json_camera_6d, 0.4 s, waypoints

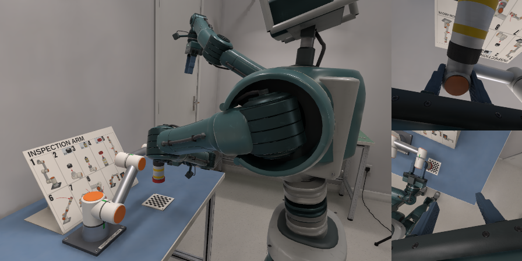R -32 -265 1085, -21 96 20, -22 -25 94, 70. L -152 83 966, -93 -12 36, -38 22 -90, 42. Base. Camera 1348, 4 -97 -25
{"right": {"position": [-0.032, -0.265, 1.085], "rotation": [-0.953, -0.153, -0.263, -0.221, -0.247, 0.944], "gripper": 0.070}, "left": {"position": [-0.152, 0.083, 0.966], "rotation": [-0.031, 0.969, 0.246, -0.375, 0.217, -0.901], "gripper": 0.042}, "base": [0.000, 0.000, 0.000]}

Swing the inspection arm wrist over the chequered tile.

{"right": {"position": [-0.030, -0.266, 1.083], "rotation": [-0.952, -0.154, -0.264, -0.221, -0.248, 0.943], "gripper": 0.070}, "left": {"position": [-0.152, 0.077, 0.964], "rotation": [-0.049, 0.968, 0.248, -0.383, 0.211, -0.899], "gripper": 0.062}, "base": [0.000, 0.000, 0.000]}
